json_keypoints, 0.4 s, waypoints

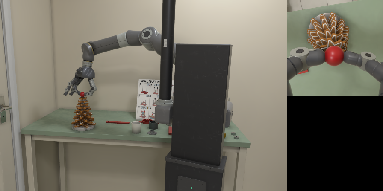R 123 743 204, -19 9 -98, -11 99 11, 25, tips 0 -26 158, 30 94 177, 0 22 160, -30 94 177. Base. Camera -1030 -172 491, 90 40 -19, 41 -91 2
{"arm": {"points": [145.4, 732.6, 321.6, 125.3, 720.7, 201.8, 120.5, 765.0, 206.6], "thumb": [0.0, -26.3, 157.5], "index": [30.3, 94.2, 176.7], "middle": [0.0, 21.9, 160.0], "ring": [-30.3, 94.2, 176.6]}, "base": [0.0, 0.0, 0.000]}

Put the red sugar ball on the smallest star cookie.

{"arm": {"points": [145.5, 732.4, 316.8, 124.6, 728.0, 197.8, 121.5, 757.6, 201.0], "thumb": [0.0, -22.9, 156.3], "index": [30.3, 94.9, 176.3], "middle": [0.0, 16.0, 157.6], "ring": [-30.3, 94.0, 176.7]}}
